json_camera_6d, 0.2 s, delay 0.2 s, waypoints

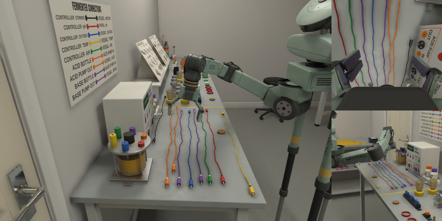R 80 32 1002, -18 92 34, -98 -19 0, 120. Base. Camera 528, -4 -93 -37
{"arm": {"position": [0.080, 0.032, 1.002], "rotation": [-0.061, 0.335, -0.940, -0.983, -0.186, -0.002], "gripper": 0.120}, "base": [0.000, 0.000, 0.000]}

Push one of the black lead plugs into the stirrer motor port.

{"arm": {"position": [0.059, 0.034, 1.005], "rotation": [-0.062, 0.340, -0.938, -0.983, -0.186, -0.002], "gripper": 0.080}, "base": [0.000, 0.000, 0.000]}
